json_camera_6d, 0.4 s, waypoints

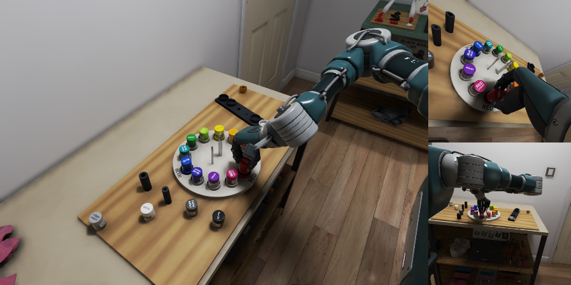R 86 52 698, 1 71 70, -63 -55 56, 23, tips 15 26 124, 24 63 126, 7 64 126, -10 43 56, -22 42 51. Base. Camera 609, -1 -71 -71
{"arm": {"position": [0.086, 0.052, 0.698], "rotation": [-0.779, 0.446, -0.440, -0.627, -0.545, 0.556], "gripper": 0.023, "thumb": [0.015, 0.026, 0.124], "index": [0.024, 0.063, 0.126], "middle": [0.007, 0.064, 0.126], "ring": [-0.010, 0.043, 0.056], "little": [-0.022, 0.042, 0.051]}, "base": [0.000, 0.000, 0.000]}

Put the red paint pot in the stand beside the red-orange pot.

{"arm": {"position": [0.086, 0.060, 0.705], "rotation": [-0.779, 0.444, -0.444, -0.628, -0.547, 0.554], "gripper": 0.007, "thumb": [0.017, 0.047, 0.117], "index": [0.022, 0.051, 0.122], "middle": [0.006, 0.054, 0.122], "ring": [-0.010, 0.044, 0.055], "little": [-0.021, 0.041, 0.051]}, "base": [0.000, 0.000, 0.000]}
